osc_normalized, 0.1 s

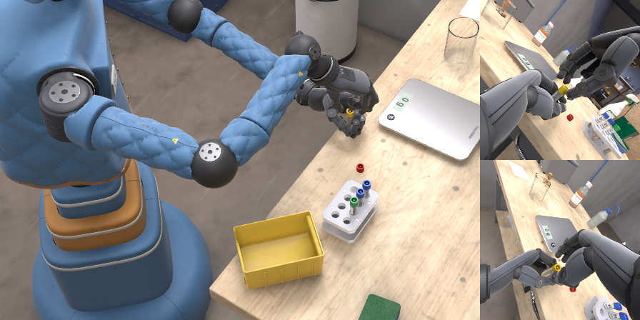R 658 -232 90, 0 0 -100, 99 -10 0, 32, tips 17 23 124, 26 71 125, 6 71 125, -13 40 67. L 651 -258 40, 3 -99 -10, -100 -3 0, 0, tips 17 -43 123, 24 -55 124, 6 -53 124, -13 -41 61. Camera 314 -1375 1409, 5 62 -78, 98 -17 -7

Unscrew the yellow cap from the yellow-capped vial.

[-0.001, -0.003, -0.014, 0.000, 0.000, 0.000, 0.33, 0.000, 0.000, 0.000, 0.000, 0.000, 0.000, 0.000, 0.000, 0.000, 0.000, 0.000, 0.000, 0.000, 0.000, 0.000, 0.000, 0.000, 0.000, 1.00, 0.000, 0.000, 0.000, 0.000, 0.000, 0.000, 0.000, 0.000, 0.000, 0.000, 0.000, 0.000]
